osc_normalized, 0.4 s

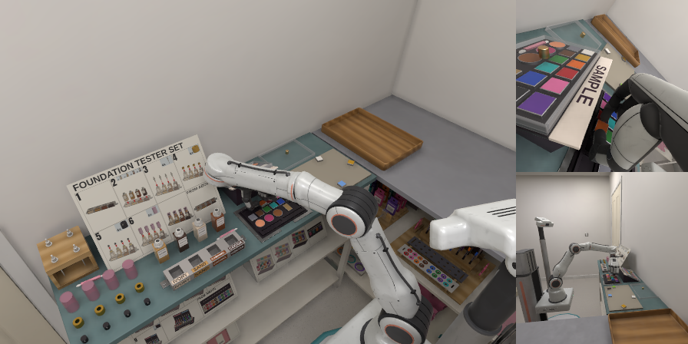R 635 40 19, -11 -11 -99, -1 -99 11, 8, tips 24 46 155, 25 87 156, 9 64 89, -14 61 79, -31 60 72. Base. Camera -45 585 930, 60 -46 -66, -61 -79 0

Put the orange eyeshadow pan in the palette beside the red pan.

[0.014, 0.010, -0.014, 0.000, 0.000, 0.000, 1.00, 0.000, 0.000, 0.000, 0.000, 0.000, 0.000, 0.000, 0.000, 0.000, 0.000, 0.000, 0.000, 0.000, 0.000, 0.000, 0.000, 0.000, 0.000]
